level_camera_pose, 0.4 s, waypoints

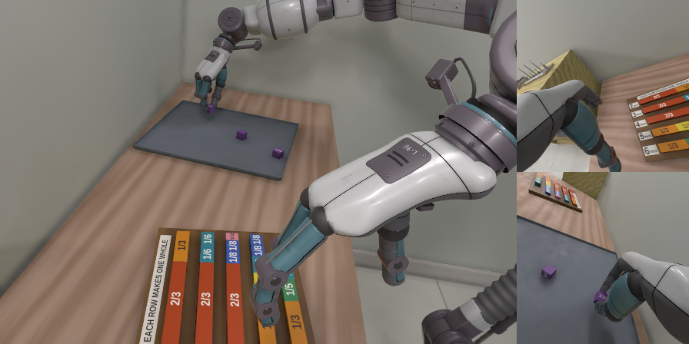R -93 476 1167, 0 100 0, -57 0 -82, 8, tips 21 38 152, 23 78 154, 9 54 81. L 110 281 275, 0 100 0, 95 0 32, 119, tips 22 14 152, 30 -130 154, 6 -130 154. Base. Camera 543, 7 51 86, 99 -13 0
R477619542500600500443500418008t500500500i500500500m500500500 L527570319500600500595500532119t500500500i500500500m500500500 B500500500

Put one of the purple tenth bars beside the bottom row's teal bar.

R484615520500600500433500426000t501506498i501494498m500501497 L527570319500600500595500531119
